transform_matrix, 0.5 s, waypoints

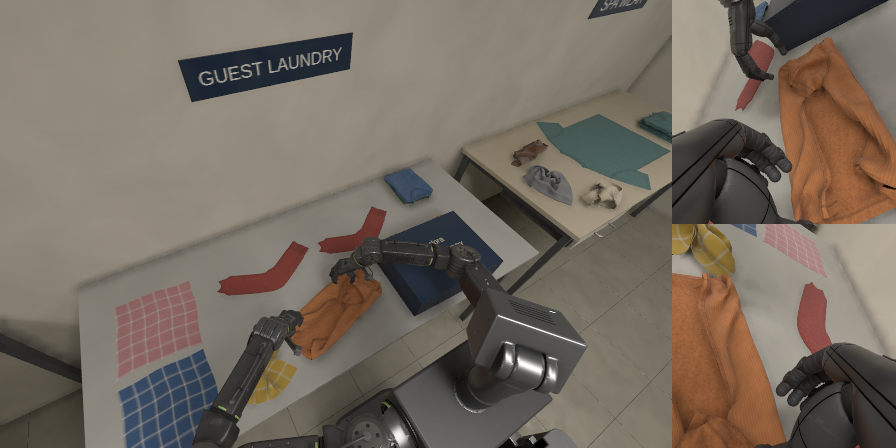R 534 -24 113, -10 -5 -99, 56 82 -10, 43, tips 13 12 104, 18 67 105, 3 67 105, -10 68 102, -23 69 92. L 437 217 150, -3 6 -100, -60 80 7, 43, tips 13 -12 104, 18 -67 105, 3 -67 105, -11 -68 102, -23 -69 92. Base. Camera 86 314 1116, 54 -34 -77, -49 -87 5
right matrix: -0.822 0.560 -0.102 0.534 0.567 0.822 -0.052 -0.024 0.055 -0.101 -0.993 0.113; gripper: 0.043; thumb: 0.013 0.012 0.104; index: 0.018 0.067 0.105; middle: 0.003 0.067 0.105; ring: -0.010 0.068 0.102; little: -0.023 0.069 0.092
left matrix: -0.803 -0.595 -0.028 0.437 -0.596 0.801 0.064 0.217 -0.016 0.068 -0.998 0.150; gripper: 0.043; thumb: 0.013 -0.012 0.104; index: 0.018 -0.067 0.105; middle: 0.003 -0.067 0.105; ring: -0.011 -0.068 0.102; little: -0.023 -0.069 0.092
base: 0.000 0.000 0.000

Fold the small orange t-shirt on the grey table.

right matrix: -0.827 0.526 -0.200 0.526 0.536 0.844 0.005 0.124 0.171 -0.103 -0.980 0.089; thumb: 0.013 0.011 0.104; index: 0.018 0.068 0.105; middle: 0.003 0.068 0.105
left matrix: -0.506 -0.855 0.118 0.372 -0.863 0.501 -0.069 0.184 0.000 -0.137 -0.991 0.093; thumb: 0.013 -0.011 0.104; little: -0.023 -0.070 0.092
